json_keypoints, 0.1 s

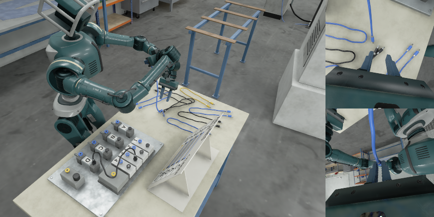R 416 -51 388, -53 62 -57, -75 -66 -2, 11. L 522 4 103, -20 -35 -92, -88 47 1, 36. Base. Camera 452 -1152 1038, 4 75 -66, 100 0 6
{"right": {"points": [480.5, -125.6, 456.8, 428.2, -40.5, 388.5, 404.7, -61.0, 388.0]}, "left": {"points": [545.8, 46.0, 213.2, 497.4, 17.2, 103.6, 546.5, -8.9, 102.9]}, "base": [0.0, 0.0, 0.000]}

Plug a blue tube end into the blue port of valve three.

{"right": {"points": [480.4, -125.7, 457.0, 424.0, -44.1, 388.6, 408.8, -57.4, 388.3]}, "left": {"points": [546.4, -2.7, 190.6, 506.5, -13.6, 74.6, 554.5, -41.6, 74.0]}, "base": [-0.1, -0.1, 0.000]}
